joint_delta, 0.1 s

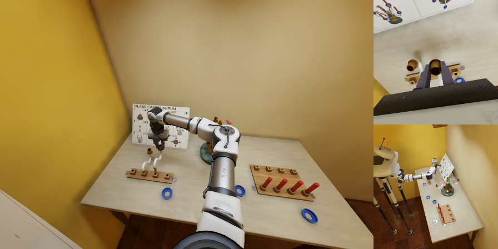R joints 2 91 -94 85 -86 87 -110, 666 370 915, -6 -2 -100, 22 -98 0, 24. Torso joints 682. Base. Camera 250 33 1486, 73 29 -62, 37 -93 0

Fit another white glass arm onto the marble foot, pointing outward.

R540525530509540530505476 B500500500
